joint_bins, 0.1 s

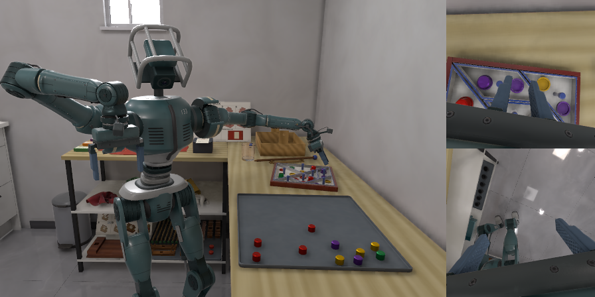R joints -21 128 34 112 -55 83 -141, 382 -291 291, 0 0 -100, 0 -100 0, 110. L joints 116 111 -114 71 -97 57 -4, 275 787 98, 41 29 -86, 58 -82 0, 29. Torso joints 441. Base. Camera 1216 -552 583, -78 57 -26, 59 81 1

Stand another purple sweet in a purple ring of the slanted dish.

128 128 128 128 128 128 128 255 130 127 125 141 121 129 142 83 128 128 128 128
